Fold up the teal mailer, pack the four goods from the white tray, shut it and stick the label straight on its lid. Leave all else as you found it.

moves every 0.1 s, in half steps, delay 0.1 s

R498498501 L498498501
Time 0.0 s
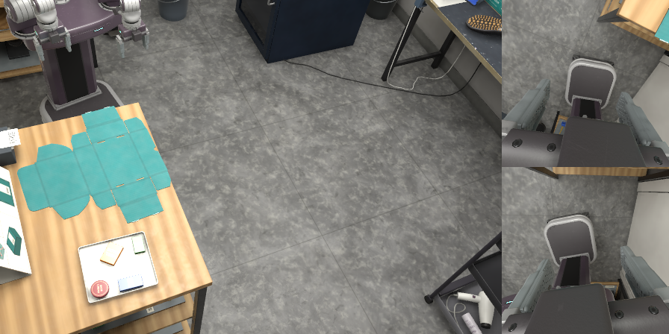C554 R362853615500600500419500442094e323762662 L432861637500600501419500441094e409768692

R498492501 L498492501
R501480502e500482500 L499480503e500482500
R501464502e502464499 L501464502e500464500
R499458503e502454499 L500458500e501456497
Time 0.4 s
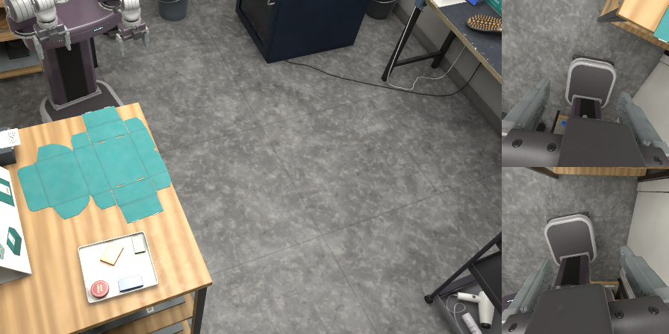C554 R363850615500600500419500442094e323761662 L432858637500600501419500441094e409767692

R498464501e502462499 L498466501e501462497
R500480500e502478499 L498480501e500478500
hold
R499498503
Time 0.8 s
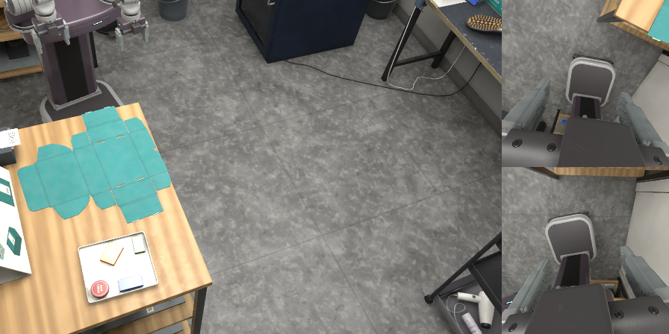C554 R363845615500600500419500442094e323753662 L432853637500600501419500441094e409759692

hold
hold
hold
B500501499
B502505495
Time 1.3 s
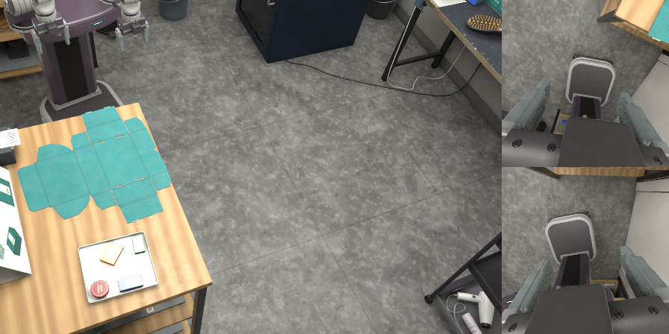C554 R362845615500600500419500442094e323753662 L432853637500600501419500441094e409759692

B503510490
B505515485
B506519481
L502498503 B508523477
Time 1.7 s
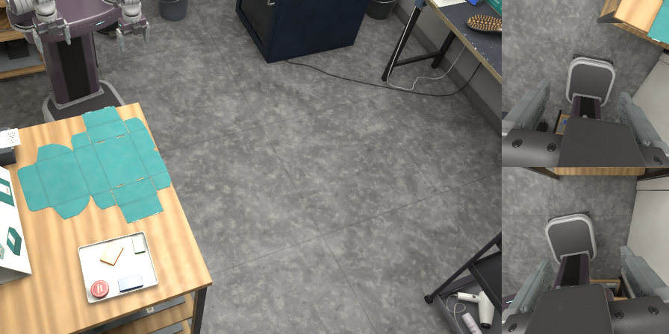C554 R363845616500600500417500444094e326753664 L433853636500600501418500443094e413759692

B510528472
B512532467
B513536463
B514540459
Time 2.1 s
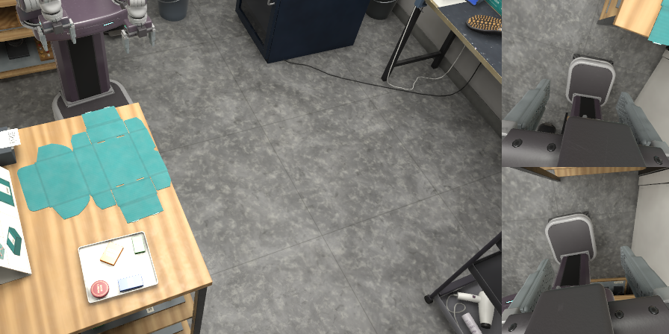C554 R368845618500600500413500450094e334753669 L439852633500600501413500450094e423759690

B516544455
B518548451
B519551448
B520554445
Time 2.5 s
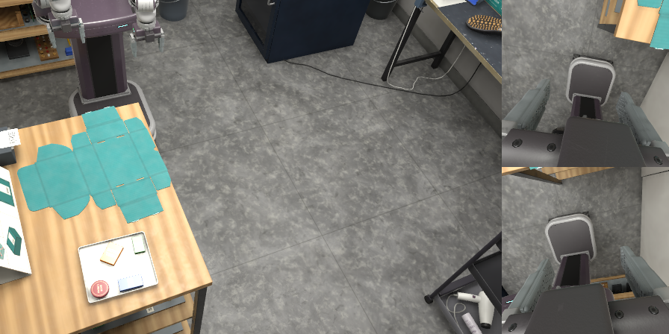C554 R377844622500600500407500464094e353753678 L449852626500600501407500463094e444759684

B521557442
B523560439
B524562436
B525565433
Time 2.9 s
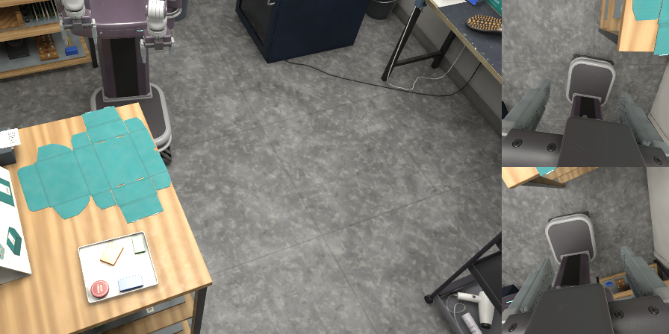C554 R386844625500600500402500478094e369753683 L459852618500600501403500477094e460759677

B526567431
B527568430
L502500499 B527569429
B528571427
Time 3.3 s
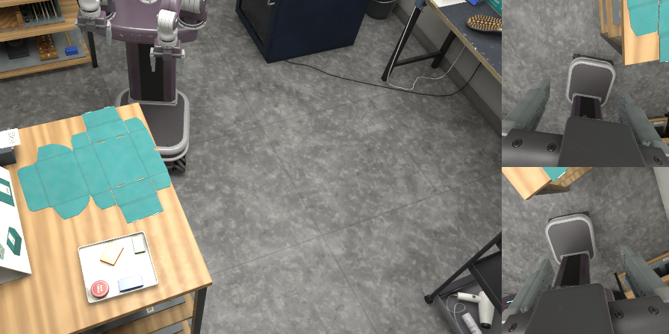C554 R401844626500600500400500500094e400753687 L470852603500600501400500500094e487759658

B528572426
B528572425
B529572425
B529573425
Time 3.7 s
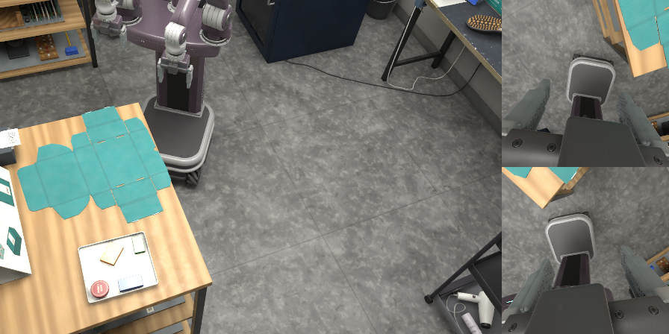C554 R415844624500600500402500522094e427753683 L478852587500600501402500521094e506759636

B529573426
B528572426
B528571427
B527569428
